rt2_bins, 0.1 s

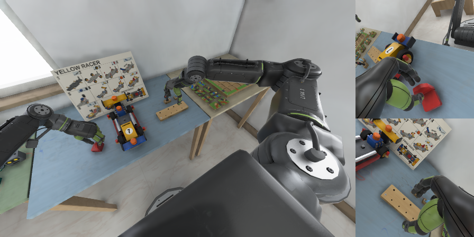R 480 -260 182, 1 2 -100, 98 18 1, 60, tips 15 9 124, 24 84 126, 7 85 126, -10 40 66, -22 39 60. L 525 155 63, 0 0 -100, 47 88 0, 23, tips 15 -28 124, 23 -66 125, 6 -65 125, -10 -40 66, -22 -39 60. Base. Camera 87 -41 589, 53 -33 -78, -53 -85 0

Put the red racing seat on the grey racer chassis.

0 128 128 128 128 128 128 95 128 128 128 128 128 128 128 128 128 128 128 128 128 128 128 128 128 127 128 128 128 195 128 128 128 128 128 128 128 128 128 128 128 128 128 128 128 128 128 128
